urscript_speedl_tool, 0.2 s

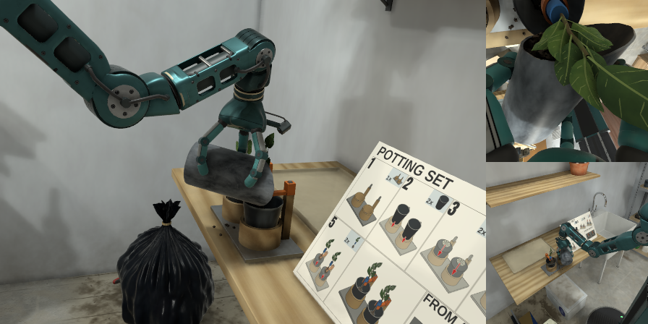R -4 317 853, -18 93 -32, -20 -36 -91, 102, tips 0 -74 150, 47 27 153, -44 25 153. Base. Camera 1367, 2 32 95, 100 -7 0

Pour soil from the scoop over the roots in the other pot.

speedl(in_tool([-0.012, -0.020, -0.006, 0.07, -0.14, 0.27]), a=5)
rq_move(104)
set_thumb([0.000, 0.000, 0.000])
set_index([0.000, 0.000, 0.000])
set_middle([0.000, 0.000, 0.000])
set_base([0.000, 0.000, 0.00])
